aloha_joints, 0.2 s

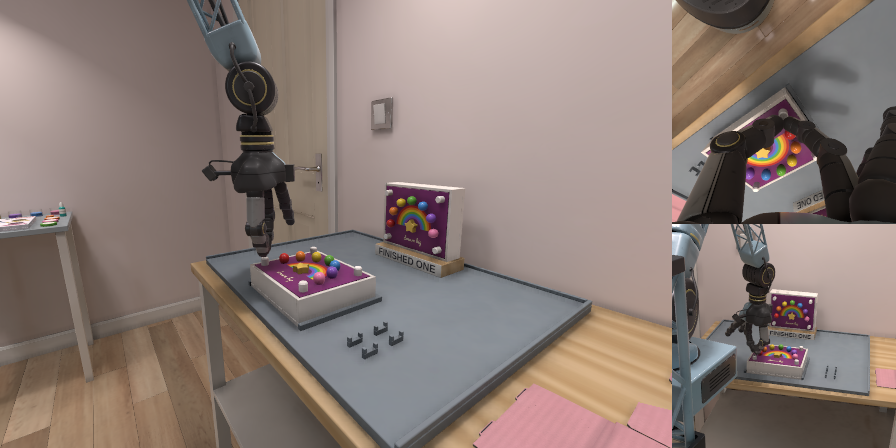R joints -12 41 -9 118 25 21 -82, 632 61 110, 2 5 -100, 43 90 6, 0, tips 0 -12 176, 30 125 157, 0 8 179, -30 125 157. Torso joints 612. Camera 521 -548 280, 39 90 -22, 92 -40 -1
[-0.217, 0.723, -0.162, 2.055, 0.437, 0.374, -1.439, 0.00, 0.000, -0.012, 0.176, 0.030, 0.125, 0.157, 0.000, 0.008, 0.179, -0.030, 0.125, 0.157, 0.612]

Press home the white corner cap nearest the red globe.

[-0.224, 0.727, -0.167, 2.055, 0.436, 0.368, -1.434, 0.00, 0.000, -0.011, 0.175, 0.030, 0.120, 0.161, 0.000, 0.003, 0.177, -0.030, 0.122, 0.160, 0.612]
